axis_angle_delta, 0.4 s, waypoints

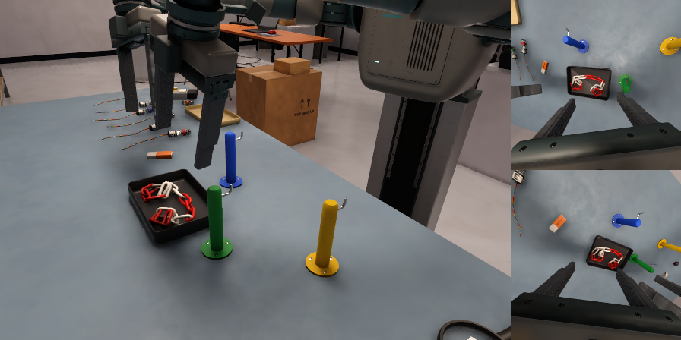R 681 -266 179, 17 30 -94, -6 95 29, 100. L 722 -66 179, 1 -28 -96, 1 96 -28, 100. Camera 975 355 386, -62 -63 -48, -72 69 2

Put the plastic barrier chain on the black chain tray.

right position: -0.1 -0.5 0.4; rotation: -0.97 0.25 0.05 1.1
left position: 0.1 0.2 0.4; rotation: 0.77 0.45 -0.45 0.7
